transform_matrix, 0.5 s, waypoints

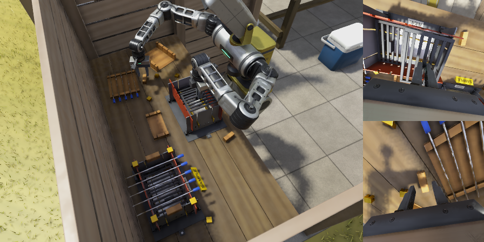R 473 -308 62, 0 0 -100, 90 -43 0, 42. L 315 102 206, 0 1 -100, 6 100 1, 8. Base. Camera 688 748 1096, -22 -51 -83, -90 44 -4
right matrix: 0.429 0.903 -0.001 0.473 0.903 -0.429 0.003 -0.308 0.002 -0.002 -1.000 0.062; gripper: 0.042
left matrix: -0.998 0.057 0.002 0.315 0.058 0.998 0.006 0.102 -0.002 0.006 -1.000 0.206; gripper: 0.008
base: 0.000 0.000 0.000

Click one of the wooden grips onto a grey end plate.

right matrix: 0.431 0.903 0.001 0.472 0.903 -0.431 0.003 -0.309 0.003 0.000 -1.000 0.028; gripper: 0.041
left matrix: -0.999 0.051 -0.002 0.312 0.051 0.999 0.002 0.102 0.002 0.002 -1.000 0.176; gripper: 0.000
